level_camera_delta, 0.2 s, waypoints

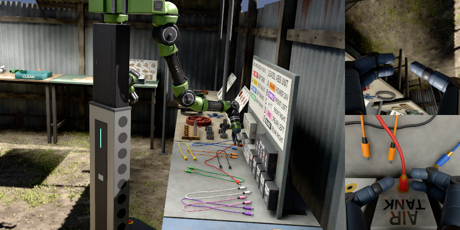R 434 704 2148, 18 98 1, -7 0 100, 24, tips 0 -21 130, 12 20 130, -12 20 130. L -283 582 2673, 15 97 21, -82 0 58, 24, tips 0 21 130, 12 -20 131, -12 -20 131. Base. Camera 766, 1 24 97, 100 -5 0

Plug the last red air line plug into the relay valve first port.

R456458483500483498499t500500500i500500500m500500500 L499500500500500500499t500500500i500500500m500500500 B500500500
